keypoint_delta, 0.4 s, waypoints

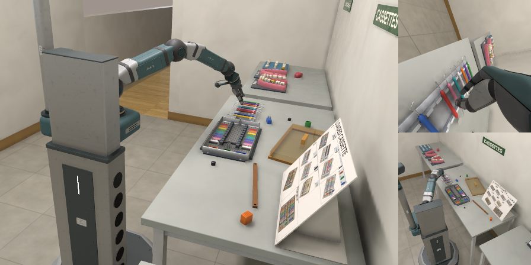R 280 586 1768, 44 88 -18, 26 7 96, 4, tips 15 33 125, 15 61 126, 7 43 74. Base. Camera 656, 3 41 91, 100 -7 0

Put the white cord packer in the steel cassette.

R500500500501500499501500499t500500500i501500500m500500500 B571500493
